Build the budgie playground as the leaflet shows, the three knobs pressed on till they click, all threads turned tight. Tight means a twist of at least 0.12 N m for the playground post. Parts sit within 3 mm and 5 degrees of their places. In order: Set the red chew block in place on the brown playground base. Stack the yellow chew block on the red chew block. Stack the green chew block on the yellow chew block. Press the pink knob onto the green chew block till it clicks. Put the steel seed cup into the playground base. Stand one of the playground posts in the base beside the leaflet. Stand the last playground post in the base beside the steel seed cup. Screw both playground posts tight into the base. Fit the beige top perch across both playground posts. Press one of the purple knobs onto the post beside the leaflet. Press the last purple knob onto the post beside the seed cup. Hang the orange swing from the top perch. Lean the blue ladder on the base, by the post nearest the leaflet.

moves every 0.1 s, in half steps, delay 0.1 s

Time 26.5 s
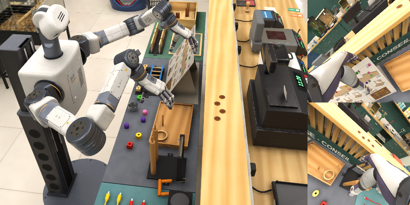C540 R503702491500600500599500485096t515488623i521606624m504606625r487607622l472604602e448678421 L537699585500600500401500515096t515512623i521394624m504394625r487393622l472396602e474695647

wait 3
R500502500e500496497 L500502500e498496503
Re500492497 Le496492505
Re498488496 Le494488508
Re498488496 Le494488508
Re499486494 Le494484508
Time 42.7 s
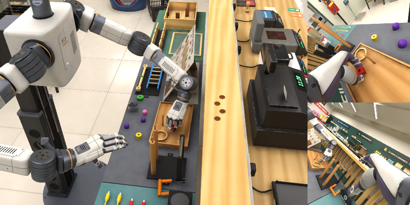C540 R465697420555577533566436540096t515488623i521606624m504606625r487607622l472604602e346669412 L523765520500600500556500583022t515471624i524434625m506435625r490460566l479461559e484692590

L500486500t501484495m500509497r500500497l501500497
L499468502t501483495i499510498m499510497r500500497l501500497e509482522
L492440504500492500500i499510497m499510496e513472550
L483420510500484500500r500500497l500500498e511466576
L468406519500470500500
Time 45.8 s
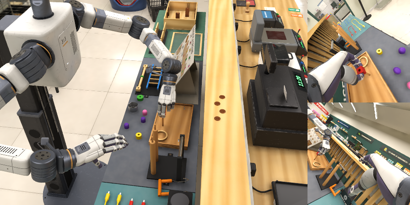C540 R465697420555577533566436540096t515488623i521606624m504606625r487607622l472604602e346670412 L511748527497600499520501598019t515469624i524435625m507435625r490458556l478458551e482685620

L500558500
L500562500
L500558500
L500546500t501487496i499507498m499507497r500499499
L500524500t500495499i500502499m500502499r500499500
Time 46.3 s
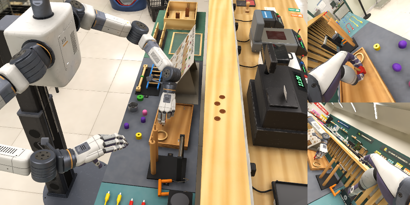C540 R465697420555577533566436540096t515488623i521606624m504606625r487607622l472604602e346670412 L511761527496600499520501598019t515469624i524435625m507435625r490458556l478458551e480691617

Lt500501500i500499500m500499500r500501500
Lt500503500i500497500m500497500r500501500
L500500500t500505500i500495500m500495500
Lt500507500i500494500m500494500r500500503l500501504
Lt500505500i500497500m500496500r500501504l500501503
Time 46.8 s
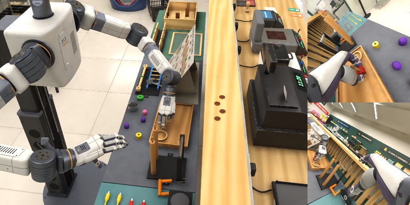C540 R465697420555577533566436540096t515488623i521606624m504606625r487607622l472604602e346670412 L511764527497600499520501598025t515473624i524432625m506432625r490458556l478458551e479693616

Lr500501507l501502506
L500498500l500501503
L500482500r500500504l500500503
L500462500l500500502e510476510
L497430498r500500502e515462516
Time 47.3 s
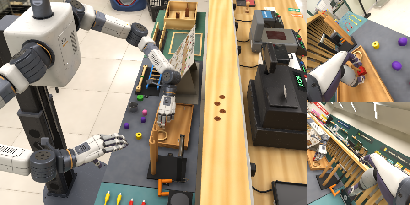C540 R465697420555577533566436540096t515488623i521606624m504606625r487607622l472604602e346670412 L511763527497600499520501598034t515477624i524429625m506428625r490460564l478460557e480692616

L488410493t500503500i500497500m500498500r500500502e516452522
L454420478500498500500l501500501e511462518
L417448458501496498500
L395500449501496498500
L395540447500496497500
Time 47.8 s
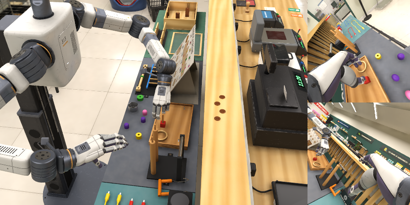C540 R465697420555577533566436540096t515488623i521606624m504606625r487607622l472604602e346670412 L500746521498600500518501598039t515480624i524426625m506426625r490459566l479461559e483684620

L407566453500496497500
L429566465500496497500
L457556481
L479542492
L497522498
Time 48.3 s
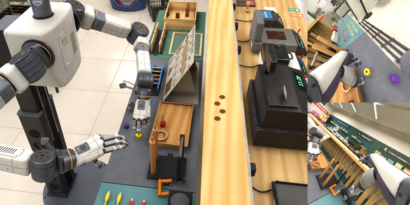C540 R465697420555577533566436540096t515488623i521606624m504606625r487607622l472604602e346670411 L482759512500600500516500599039t515480624i524426625m506426625r490459566l479461559e480692615

hold
hold
hold
hold
L500518500
L500536500
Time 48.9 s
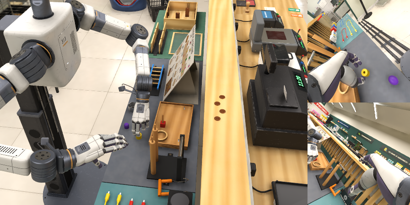C540 R465697420555577533566436540096t515488623i521606624m504606625r487607622l472604602e346670412 L481762512500600500516500599039t515480624i524426625m506426625r490459566l479461559e479694614

L499544502
L502538501t500494500i500506500m500506500
L500524500t500488500i500512500m500512500
L500510500
Lt501496499i499501499m500502499
